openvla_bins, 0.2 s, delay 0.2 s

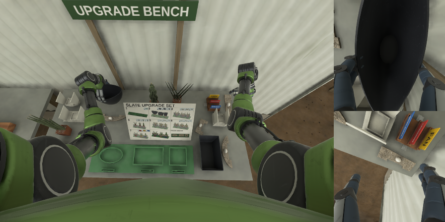R 473 -73 943, 7 39 92, -47 -80 38, 126, tips 0 -75 146, 12 74 147, -12 74 147. L -417 -129 981, 0 43 90, 7 -90 43, 118, tips 0 69 146, 12 -66 147, -12 -66 147. Base. Camera 997, 0 -43 -90

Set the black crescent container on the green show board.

128 128 128 128 128 128 255 128 128 128 128 128 128 128 128 128 127 128 126 128 128 127 208 128 128 128 128 128 128 128 128 128 128 128 128
